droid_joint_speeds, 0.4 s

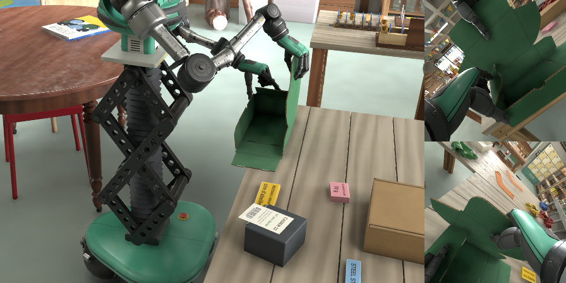R joints 46 16 -53 103 14 -96 55, 495 -5 1012, 0 -2 -100, 100 -3 1, 0, tips 16 43 123, 20 54 125, 5 54 125, -12 54 121, -28 53 109. L joints -12 31 -36 125 -28 -46 50, 390 84 894, 43 -7 -90, -88 18 -43, 70, tips 15 11 123, 14 -103 124, 6 -43 74, -10 -40 66, -21 -39 60. Torso joints 358. Base. Camera 608 -1784 1710, -18 86 -48, 97 23 3

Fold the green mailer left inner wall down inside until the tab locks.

[0.00, 0.00, 0.00, 0.00, 0.00, 0.00, 0.00, 1.00, 0.000, 0.000, 0.000, 0.000, 0.000, 0.000, 0.000, 0.000, 0.000, 0.001, -0.001, -0.002, 0.000, 0.000, 0.000, 0.57, 0.11, -0.18, -0.13, 1.04, -0.51, -0.49, 0.32, 0.000, 0.000, 0.000, 0.004, 0.009, 0.002, 0.000, 0.000, 0.000, 0.000, 0.000, 0.000, 0.000, 0.000, 0.000, 0.001, 0.000, 0.000, 0.000]
